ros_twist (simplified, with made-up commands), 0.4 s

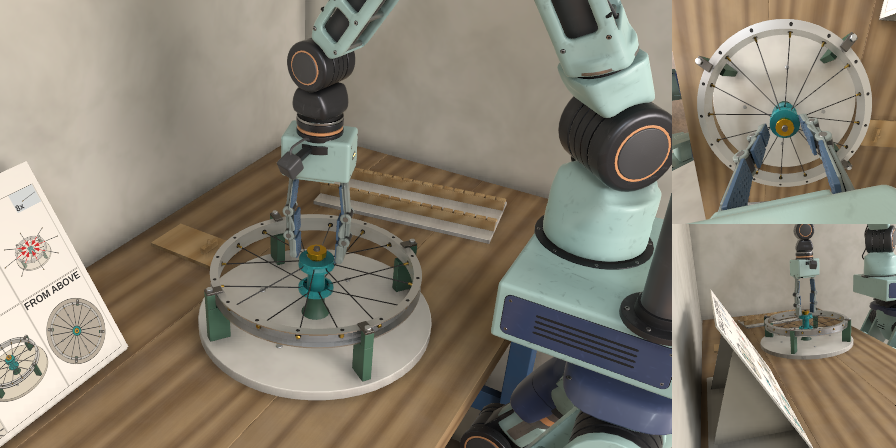R 394 90 138, 0 -1 -100, 95 31 0, 55. Base. Camera -100 918 752, 42 -75 -51, -86 -50 3

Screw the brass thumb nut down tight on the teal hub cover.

twist: {linear: {x: -0.001, y: 0.000, z: 0.021}, angular: {x: 0.00, y: 0.00, z: 0.00}}
gripper: {position: 0.056}
cmd_vel: {linear: {x: 0.000, y: 0.000}, angular: {z: 0.000}}
